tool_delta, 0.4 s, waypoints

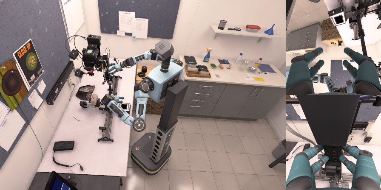R -244 911 1269, -89 45 -6, -7 1 100, 33, tips 19 -25 129, 19 24 130, -19 23 129, -19 -20 129. L -127 1033 1040, 31 61 73, -92 0 39, 50, tips 19 33 131, 19 -33 131, -19 -33 131, -19 33 131. Base. Camera 1461, 6 68 73, 100 -8 0

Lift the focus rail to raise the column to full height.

R503497501503503497487t500503499i500494498m500494498r500505498 L500500500500500500501i500501500m500500500r500500500 B500500500
